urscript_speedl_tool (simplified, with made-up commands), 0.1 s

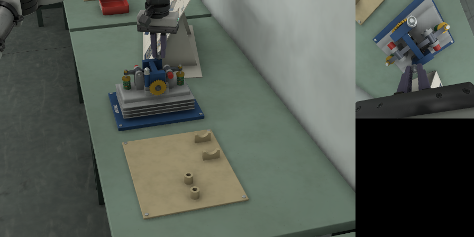R -60 688 1395, 0 100 0, -99 0 16, 13. Base. Camera 1695, 0 55 84, 100 1 0

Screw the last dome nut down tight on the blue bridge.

speedl(in_tool([0.002, 0.004, 0.003, 0.01, 0.00, 2.19]), a=5)
rq_move(254)
set_base([0.000, 0.000, 0.00])
